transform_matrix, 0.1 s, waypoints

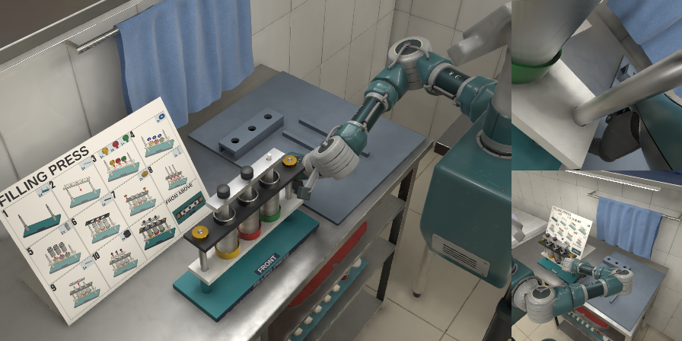R 484 10 29, 15 -10 -98, 98 14 14, 19, tips 15 23 124, 15 71 126, 6 43 74, -10 40 66, -21 39 60. Base. Camera -121 808 1036, 48 -55 -68, -76 -65 -1
matrix: -0.122 0.981 0.150 0.484 0.985 0.139 -0.105 0.010 -0.124 0.135 -0.983 0.029; gripper: 0.019; thumb: 0.015 0.023 0.124; index: 0.015 0.071 0.126; middle: 0.006 0.043 0.074; ring: -0.010 0.040 0.066; little: -0.021 0.039 0.060
base: 0.000 0.000 0.000

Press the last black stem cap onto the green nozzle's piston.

matrix: -0.128 0.981 0.149 0.483 0.984 0.144 -0.105 0.010 -0.125 0.133 -0.983 0.021; middle: 0.007 0.043 0.073; little: -0.021 0.038 0.060
